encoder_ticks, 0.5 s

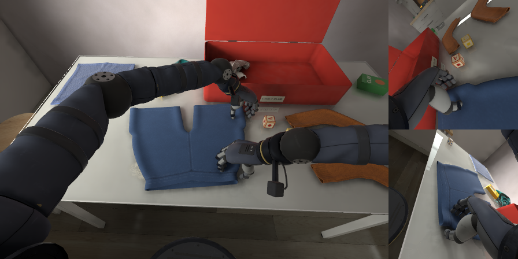R joints 93 50 -119 130 -120 33 -158, 377 -82 16, 0 0 -100, 35 94 0, 45, tips 15 17 124, 21 77 125, 4 77 125, -12 78 122, -28 80 109. L joints 81 2 -97 54 102 -45 -27, 610 -121 15, 0 0 -100, -30 95 0, 46, tips 15 -16 124, 21 -77 125, 4 -77 125, -12 -78 122, -28 -80 109. Torso joints 566. Base. Head 6 52. Camera 125 8 530, 61 6 -79, 10 -99 0
3109,2616,695,3523,680,2423,256,45,15,17,124,21,77,125,4,77,125,-12,78,122,-28,80,109,2966,2068,950,2668,3210,1538,1740,46,15,-16,124,21,-77,125,4,-77,125,-12,-78,122,-28,-80,109,566,0,0,2048,2115,2640

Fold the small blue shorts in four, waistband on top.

3104,2614,694,3518,678,2420,254,44,15,20,124,21,75,125,4,77,125,-12,73,122,-28,76,109,2960,2066,951,2660,3210,1539,1733,41,15,-21,124,21,-75,125,4,-76,125,-12,-74,122,-28,-76,109,565,0,0,2048,2115,2639
